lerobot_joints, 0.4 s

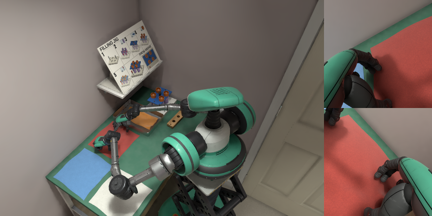R joints 80 -20 -88 28 70 -42 14, 601 219 24, -2 5 -100, 78 63 2, 60, tips 15 10 124, 23 85 125, 6 85 125, -10 41 65, -21 39 60. L joints 32 62 -33 103 31 -70 66, 539 386 24, 3 -3 -100, -84 -54 -1, 59, tips 15 -11 124, 23 -83 125, 6 -85 125, -10 -40 66, -21 -39 59. Torso joints 241. Base. Camera -395 659 1273, 56 -44 -70, -61 -79 1
{"right_j1.pos": 80.5, "right_j2.pos": -20.1, "right_j3.pos": -88.0, "right_j4.pos": 27.8, "right_j5.pos": 70.3, "right_j6.pos": -41.7, "right_j7.pos": 13.5, "right_grip.pos": 63, "right_thumb_x.pos": 15.3, "right_thumb_y.pos": 9.6, "right_thumb_z.pos": 124.3, "right_index_x.pos": 23.4, "right_index_y.pos": 85.2, "right_index_z.pos": 125.3, "right_middle_x.pos": 6.3, "right_middle_y.pos": 84.9, "right_middle_z.pos": 125.1, "right_ring_x.pos": -9.7, "right_ring_y.pos": 40.8, "right_ring_z.pos": 65.5, "right_little_x.pos": -21.5, "right_little_y.pos": 39.2, "right_little_z.pos": 59.8, "left_j1.pos": 31.8, "left_j2.pos": 61.8, "left_j3.pos": -33.5, "left_j4.pos": 102.9, "left_j5.pos": 30.9, "left_j6.pos": -70.4, "left_j7.pos": 66.3, "left_grip.pos": 61, "left_thumb_x.pos": 15.4, "left_thumb_y.pos": -10.6, "left_thumb_z.pos": 124.3, "left_index_x.pos": 23.3, "left_index_y.pos": -83.5, "left_index_z.pos": 125.2, "left_middle_x.pos": 6.1, "left_middle_y.pos": -85.4, "left_middle_z.pos": 125.1, "left_ring_x.pos": -9.5, "left_ring_y.pos": -40.2, "left_ring_z.pos": 65.9, "left_little_x.pos": -21.4, "left_little_y.pos": -38.7, "left_little_z.pos": 59.3, "t1.pos": 240.7, "forward.pos": 0.0, "left.pos": 0.0, "turn_left.pos": 0.0}

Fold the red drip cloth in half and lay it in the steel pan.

{"right_j1.pos": 80.3, "right_j2.pos": -22.6, "right_j3.pos": -87.0, "right_j4.pos": 23.1, "right_j5.pos": 71.6, "right_j6.pos": -41.7, "right_j7.pos": 10.2, "right_grip.pos": 56, "right_thumb_x.pos": 15.3, "right_thumb_y.pos": 11.8, "right_thumb_z.pos": 124.2, "right_index_x.pos": 23.3, "right_index_y.pos": 81.9, "right_index_z.pos": 125.4, "right_middle_x.pos": 6.3, "right_middle_y.pos": 81.6, "right_middle_z.pos": 125.1, "right_ring_x.pos": -9.7, "right_ring_y.pos": 39.7, "right_ring_z.pos": 65.5, "right_little_x.pos": -20.5, "right_little_y.pos": 39.1, "right_little_z.pos": 59.8, "left_j1.pos": 31.7, "left_j2.pos": 61.6, "left_j3.pos": -33.6, "left_j4.pos": 102.7, "left_j5.pos": 30.7, "left_j6.pos": -70.2, "left_j7.pos": 66.3, "left_grip.pos": 57, "left_thumb_x.pos": 15.4, "left_thumb_y.pos": -11.6, "left_thumb_z.pos": 124.2, "left_index_x.pos": 23.3, "left_index_y.pos": -81.8, "left_index_z.pos": 125.3, "left_middle_x.pos": 6.1, "left_middle_y.pos": -82.3, "left_middle_z.pos": 125.0, "left_ring_x.pos": -10.5, "left_ring_y.pos": -40.2, "left_ring_z.pos": 65.9, "left_little_x.pos": -21.4, "left_little_y.pos": -39.7, "left_little_z.pos": 59.3, "t1.pos": 240.7, "forward.pos": 0.0, "left.pos": 0.1, "turn_left.pos": 0.0}
